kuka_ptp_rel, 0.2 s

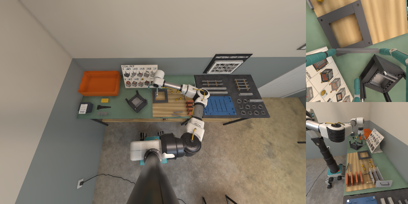R joints 75 34 -84 104 76 -83 -59, 580 -59 983, 5 13 -99, -62 78 7, 108, tips 0 -65 199, 58 35 199, -42 24 200. Torso joints 474. Base. Camera 37 -12 1975, 39 -2 -92, -7 -100 0

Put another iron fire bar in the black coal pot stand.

PTP_REL {A1 -0.20, A2 -5.41, A3 -0.20, A4 -0.52, A5 -2.04, A6 -1.39, A7 10.25}
GRIP(94.1)
SET_thumb({thumb_x 0.0, thumb_y -3.8, thumb_z 0.0})
SET_index({index_x 4.1, index_y 3.2, index_z 0.5})
SET_middle({middle_x -4.7, middle_y 2.4, middle_z 0.5})
